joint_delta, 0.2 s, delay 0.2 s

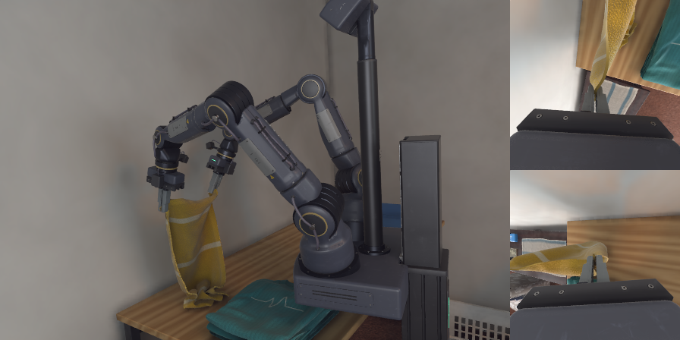R joints -48 33 -41 91 16 43 7, 549 -61 1131, 36 25 -90, -4 -96 -28, 5. L joints 2 30 17 82 -34 63 -69, 568 190 1129, 25 -1 -97, -97 6 -25, 3. Torso joints 594. Base. Camera -249 1125 1404, 46 -88 -15, -89 -45 -8

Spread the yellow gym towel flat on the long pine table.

R400516390462482588696502 L499455515514505495480498 B500500500
